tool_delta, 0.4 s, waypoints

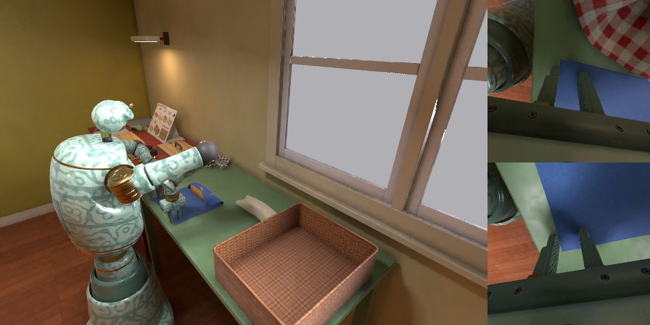R -339 803 1046, 1 100 0, 79 0 61, 30. L -500 806 1246, 0 100 1, 79 0 61, 27. Base. Camera 819, 0 43 90, 100 0 0

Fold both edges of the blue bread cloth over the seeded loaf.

R500500503 L500500502 B500500500
